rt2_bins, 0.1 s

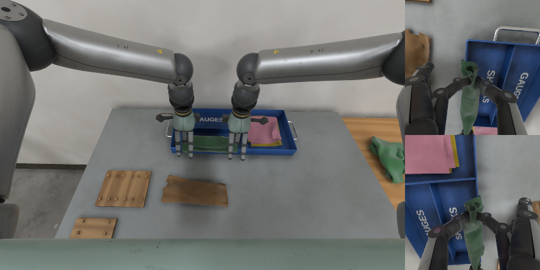R 515 -127 104, -2 -1 -100, -100 3 2, 1, tips 0 -12 144, 23 89 140, 0 7 145, -23 84 143. L 524 63 104, -1 0 -100, 100 -3 -1, 1, tips 0 12 143, 23 -78 145, 0 -7 143, -23 -89 140. Base. Head 0 54. Camera 130 0 670, 58 0 -82, 0 -100 0

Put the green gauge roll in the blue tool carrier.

0 133 128 128 128 128 128 255 128 128 128 128 128 128 128 128 128 128 128 128 133 128 128 128 128 128 255 128 128 128 128 128 128 128 128 128 128 128 128 128 128 128 128 128
